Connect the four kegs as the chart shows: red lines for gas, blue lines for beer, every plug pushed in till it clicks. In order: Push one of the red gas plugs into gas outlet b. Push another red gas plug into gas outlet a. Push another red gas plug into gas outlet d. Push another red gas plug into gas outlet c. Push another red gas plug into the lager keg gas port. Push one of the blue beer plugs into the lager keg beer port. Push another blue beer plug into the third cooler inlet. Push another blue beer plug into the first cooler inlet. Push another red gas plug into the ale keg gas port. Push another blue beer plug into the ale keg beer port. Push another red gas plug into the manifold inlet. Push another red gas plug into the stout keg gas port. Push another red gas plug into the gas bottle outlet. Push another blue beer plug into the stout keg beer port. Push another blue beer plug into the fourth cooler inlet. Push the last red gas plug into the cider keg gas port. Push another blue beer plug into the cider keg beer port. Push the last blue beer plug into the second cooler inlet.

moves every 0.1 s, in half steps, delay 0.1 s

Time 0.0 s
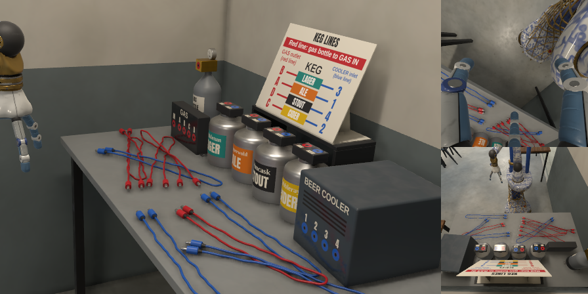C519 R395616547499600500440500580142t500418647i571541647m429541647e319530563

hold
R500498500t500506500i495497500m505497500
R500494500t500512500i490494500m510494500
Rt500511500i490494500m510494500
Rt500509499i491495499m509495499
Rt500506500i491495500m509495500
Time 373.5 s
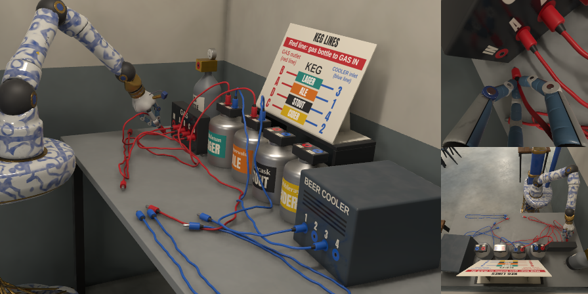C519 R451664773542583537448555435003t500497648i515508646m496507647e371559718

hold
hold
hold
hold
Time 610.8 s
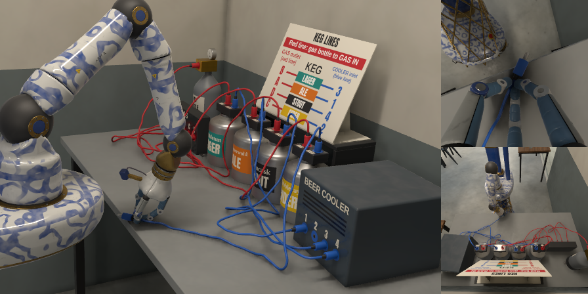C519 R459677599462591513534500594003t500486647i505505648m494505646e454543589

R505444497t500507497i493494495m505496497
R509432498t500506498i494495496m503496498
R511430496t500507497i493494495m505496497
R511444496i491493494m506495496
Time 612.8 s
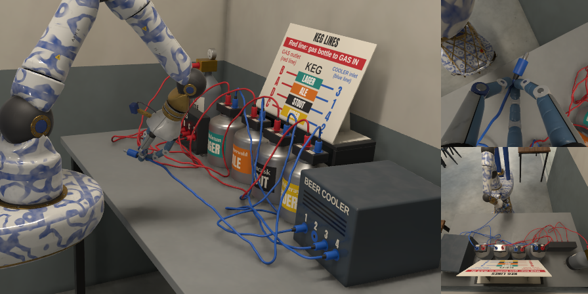C519 R461632608454585525547500588003t500486648i505505648m494505647e437522574

R519386506502534502500t500511495i488491492m510493494e451464441
R522386500502542502500t500512494i487491491m510493493e450466435
R526392493502554502500
R530406482500562500500
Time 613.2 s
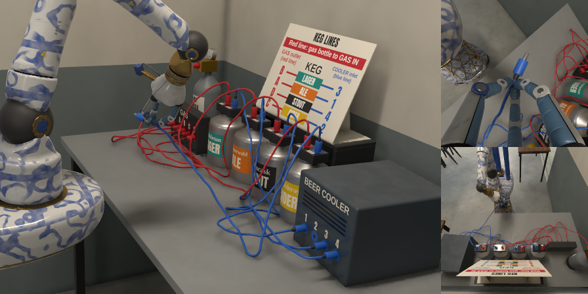C519 R466608610462585537570500572003t500486647i505504648m494505646e426515562

R540430453495566497500
R550454426491566496500
R555470407489560496500
R556478403486554497500
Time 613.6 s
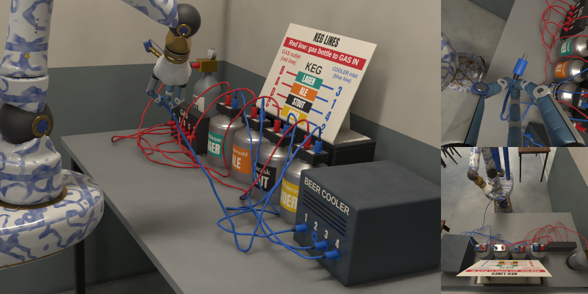C519 R475595599484587546595500532003t500486647i505504648m494505646e415510545

R559486402486552497500
R561492402490552498500
R562500404494550499500
R564508405496550499500
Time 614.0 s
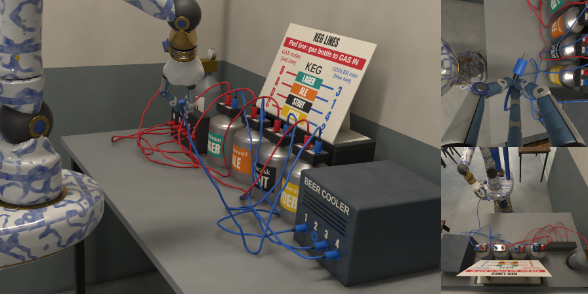C519 R486593580500590543600500499003t500486647i505504648m494505646e411510538

R568518408498548500500
R569528410498546500500
R571538412498546500500
R570546418498546500500
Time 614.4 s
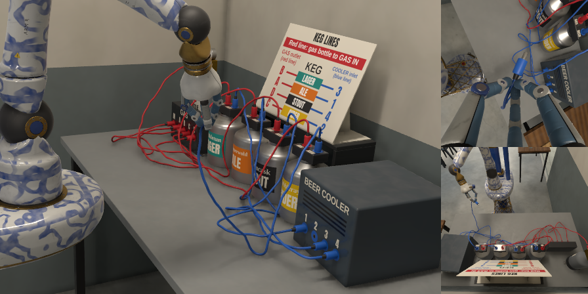C519 R501596561514591539594501465002t500487647i505504648m494505646e415510541

R570552424498548500500
R572562435498548500500
R573572451498548500500e585530546
R574582466498546498500t500511495e587538546
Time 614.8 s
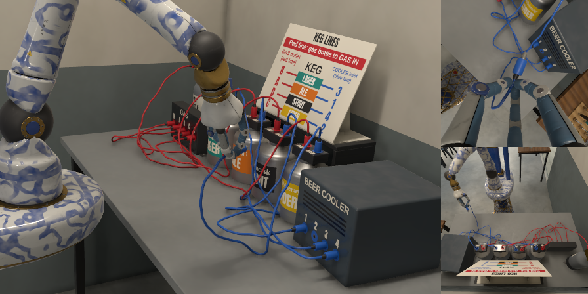C519 R517608544527591531573501432002t500487647i505504648m494505646e430513549

R573590482498540498500
R567590491498534498500
R555582499498528498500
R542566504498522498500
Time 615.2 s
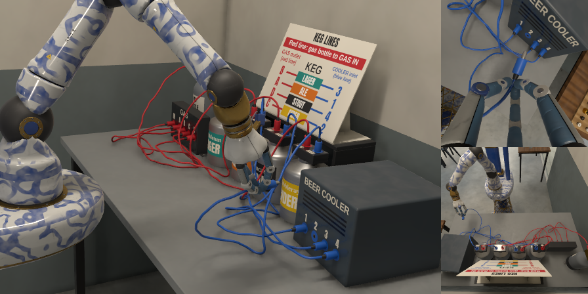C519 R532626540534591522552501415002t500487647i505504648m494505646e448523557

R529546506498514498500
R517528506498508498500
R505514503i488492492m509493494
Rt500508496i491494494m506495496
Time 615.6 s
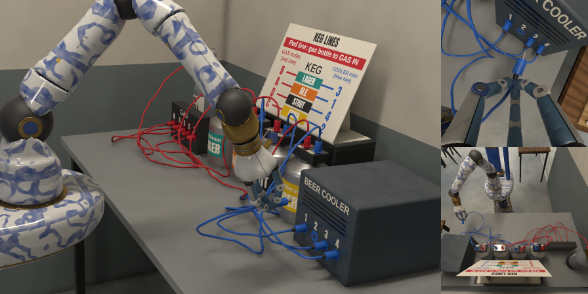C519 R538635540537591518543500410002t500487647i505504648m494505646e456529560

Rt500506498i493495496m504496498
hold
Rt500507497
hold
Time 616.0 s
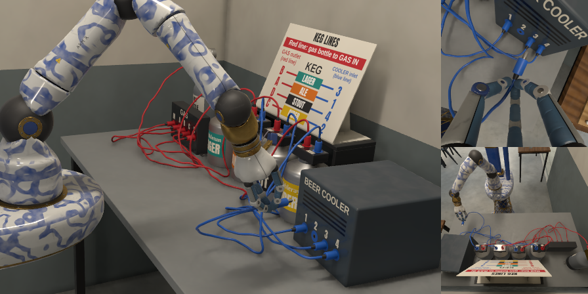C519 R538635541537591518544500410003t500486648i505505648m494505647e456529560

hold
hold
hold
hold
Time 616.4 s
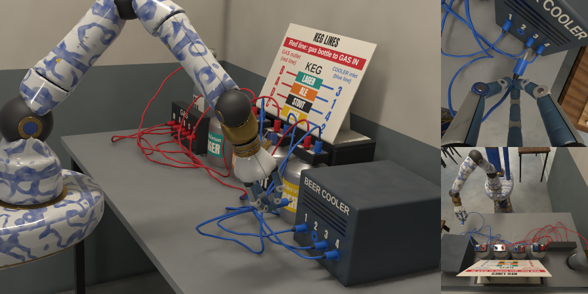C519 R538635541537591518544500410003t500486648i505505648m494505647e456529560

hold
hold
hold
hold
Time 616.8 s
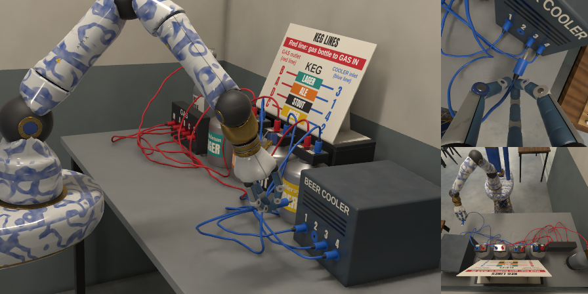C519 R538635541537591518544500410003t500486648i505505648m494505647e456529560

hold
hold
hold
hold
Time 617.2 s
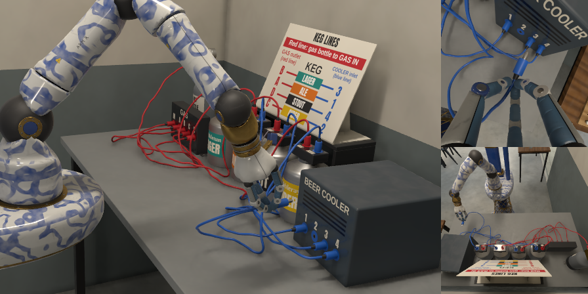C519 R538635541537591518544500410003t500486648i505505648m494505647e456529560

hold
hold
hold
hold
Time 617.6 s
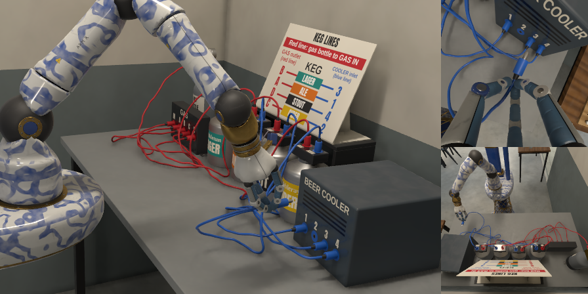C519 R538635541537591518544500410003t500486648i505505648m494505647e456529560

hold
hold
hold
hold
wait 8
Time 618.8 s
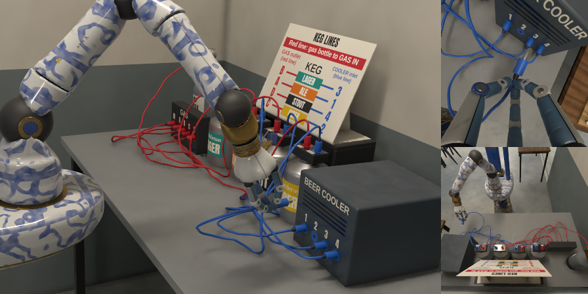C519 R538635541537591518544500410003t500486648i505505648m494505647e456529560

hold
hold
hold
hold
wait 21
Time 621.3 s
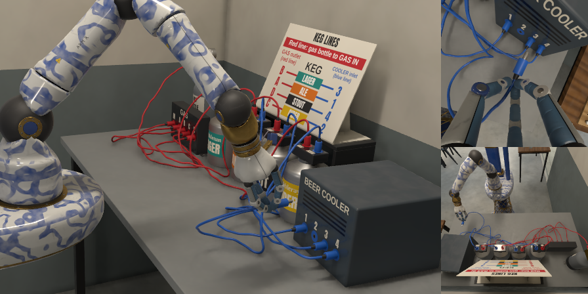C519 R538635541537591518544500410003t500486648i505505648m494505647e456529560

hold
hold
hold
hold
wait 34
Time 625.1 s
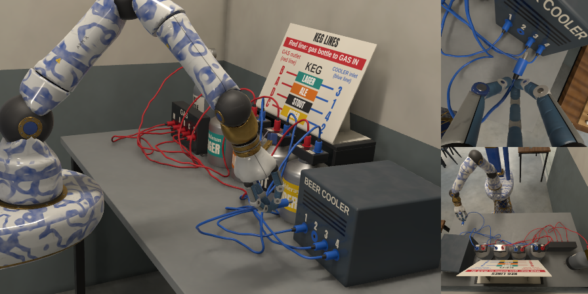C519 R538635541537591518544500410003t500486648i505504648m494505647e456529560

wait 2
R502488500
R503478505
R512490521504502503500
R525514536509506506500
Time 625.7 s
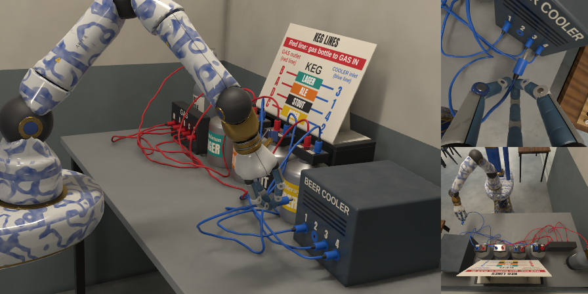C519 R538633541537591518544500410003t500486648i505504648m494505647e455528560

R536544546514510509500
R538566553518512512500i492494495m505495497
R537578548520514512500t500508496i491493494m506495496
R534582542518512510500t500509496i490493493m508494495e558568506
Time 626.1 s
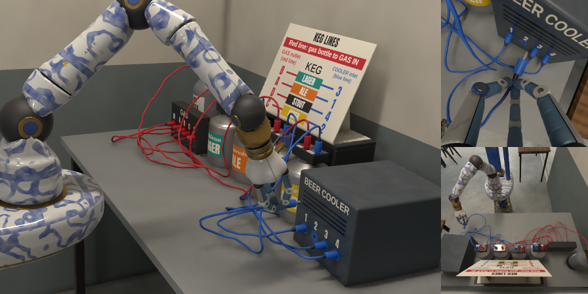C519 R543639549534591523539508408003t500486648i505504648m494505647e463536563

R525576526513508507500t500510495i489492492m509493494
R518566514t500511495i488492492m510493494
R511548506502502498500t500512494i486491491m511492493
R505530503
